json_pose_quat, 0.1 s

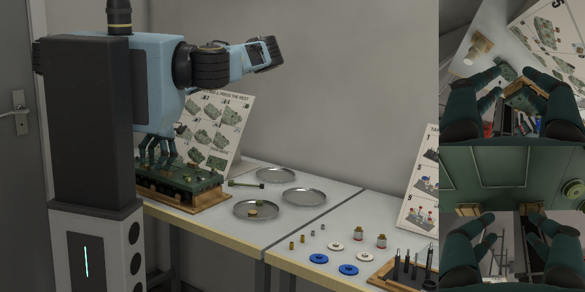R 226 8 895, -29 11 -95, -36 -93 0, 48, tips 18 -32 131, 19 32 131, -19 32 131, -19 -32 131. L 564 221 981, -22 -10 -97, 38 -93 0, 30, tips 19 23 131, 19 -23 131, -19 -23 131, -19 23 131. Base. Camera -1170 -738 1449, 89 34 -30, 36 -93 0
{"right": {"position": [0.226, 0.008, 0.895], "rotation": [0.026, -0.971, 0.179, 0.156], "gripper": 0.048, "thumb": [0.018, -0.032, 0.131], "index": [0.019, 0.032, 0.131], "middle": [-0.019, 0.032, 0.131], "ring": [-0.019, -0.032, 0.131]}, "left": {"position": [0.564, 0.221, 0.981], "rotation": [0.026, 0.974, 0.191, -0.120], "gripper": 0.030, "thumb": [0.019, 0.023, 0.131], "index": [0.019, -0.023, 0.131], "middle": [-0.019, -0.023, 0.131], "ring": [-0.019, 0.023, 0.131]}, "base": [0.000, 0.000, 0.000]}

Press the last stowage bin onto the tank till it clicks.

{"right": {"position": [0.225, 0.008, 0.884], "rotation": [0.029, -0.971, 0.179, 0.155], "gripper": 0.049, "thumb": [0.018, -0.033, 0.131]}, "left": {"position": [0.564, 0.220, 0.981], "gripper": 0.029, "thumb": [0.019, 0.022, 0.131], "index": [0.019, -0.023, 0.132]}}
